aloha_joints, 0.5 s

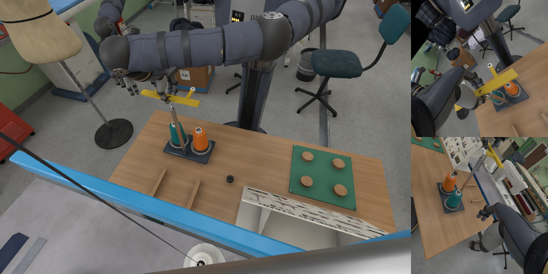R joints 106 82 -121 111 109 -44 -38, 450 -330 261, 0 0 -100, 58 82 0, 62, tips 15 8 125, 24 85 126, 6 85 126, -10 40 66, -21 39 60. L joints 93 -5 -91 47 128 -105 -109, 498 -65 359, 0 1 -100, 97 24 0, 17, tips 15 -31 124, 23 -62 125, 6 -62 125, -10 -42 56, -22 -42 51. Torso joints 799. Base. Camera 804 303 758, -47 -37 -80, -55 83 -6
[1.627, -0.083, -1.593, 0.827, 2.232, -1.835, -1.898, 0.17, 0.015, -0.031, 0.124, 0.023, -0.062, 0.125, 0.006, -0.062, 0.125, -0.010, -0.042, 0.056, -0.022, -0.042, 0.051, 1.854, 1.440, -2.114, 1.943, 1.902, -0.760, -0.665, 0.65, 0.015, 0.008, 0.125, 0.024, 0.085, 0.126, 0.006, 0.085, 0.126, -0.010, 0.040, 0.066, -0.021, 0.039, 0.060, 0.799, 0.000, 0.000, 0.000]

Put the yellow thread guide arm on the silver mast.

[1.583, -0.092, -1.643, 0.808, 2.229, -1.797, -1.931, 0.02, 0.017, -0.053, 0.116, 0.022, -0.050, 0.121, 0.005, -0.054, 0.121, -0.011, -0.042, 0.057, -0.021, -0.041, 0.051, 1.856, 1.441, -2.113, 1.943, 1.902, -0.763, -0.664, 0.65, 0.016, 0.007, 0.125, 0.024, 0.085, 0.126, 0.006, 0.085, 0.126, -0.010, 0.040, 0.066, -0.021, 0.039, 0.060, 0.798, 0.000, 0.000, 0.000]
